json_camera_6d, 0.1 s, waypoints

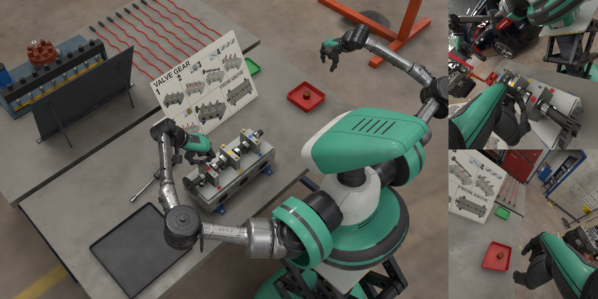R 383 -315 1682, 2 61 79, -43 -71 55, 23, tips 15 21 125, 15 73 125, 6 44 74, -10 40 66, -21 39 59. L -76 44 1539, 2 60 80, -96 24 -15, 0, tips 18 -35 106, 20 -55 109, 7 -45 63, -10 -43 56, -22 -41 51. Base. Camera 1404, -2 -61 -80
{"right": {"position": [0.383, -0.315, 1.682], "rotation": [-0.901, 0.356, -0.247, -0.433, -0.711, 0.555], "gripper": 0.023, "thumb": [0.015, 0.021, 0.125], "index": [0.015, 0.073, 0.125], "middle": [0.006, 0.044, 0.074], "ring": [-0.010, 0.040, 0.066], "little": [-0.021, 0.039, 0.059]}, "left": {"position": [-0.076, 0.044, 1.539], "rotation": [0.287, 0.761, -0.582, -0.958, 0.243, -0.155], "gripper": 0.000, "thumb": [0.018, -0.035, 0.106], "index": [0.020, -0.055, 0.109], "middle": [0.007, -0.045, 0.063], "ring": [-0.010, -0.043, 0.056], "little": [-0.022, -0.041, 0.051]}, "base": [0.000, 0.000, 0.000]}

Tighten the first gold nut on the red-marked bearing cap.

{"right": {"position": [0.384, -0.315, 1.682], "rotation": [-0.901, 0.357, -0.245, -0.432, -0.713, 0.552], "gripper": 0.023, "thumb": [0.015, 0.021, 0.125], "index": [0.015, 0.073, 0.125], "middle": [0.007, 0.044, 0.074], "ring": [-0.010, 0.040, 0.065], "little": [-0.021, 0.039, 0.060]}, "left": {"position": [-0.074, 0.044, 1.539], "rotation": [-0.264, 0.770, -0.581, -0.964, -0.197, 0.177], "gripper": 0.000, "thumb": [0.018, -0.034, 0.106], "index": [0.020, -0.057, 0.109], "middle": [0.006, -0.045, 0.064], "ring": [-0.010, -0.041, 0.057], "little": [-0.021, -0.041, 0.051]}, "base": [0.000, 0.000, 0.000]}
